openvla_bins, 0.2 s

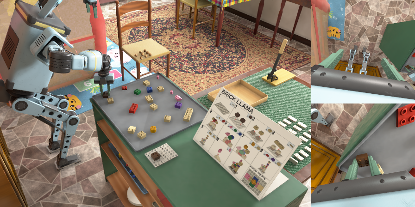R -296 -59 1704, 0 89 46, 100 0 0, 30. L -425 -603 1924, 0 79 62, 55 52 -66, 110. Base. Camera 1036, 0 -78 -62

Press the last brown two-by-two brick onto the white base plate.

128 123 124 128 128 128 47 128 128 128 128 128 128 255 128 128 128
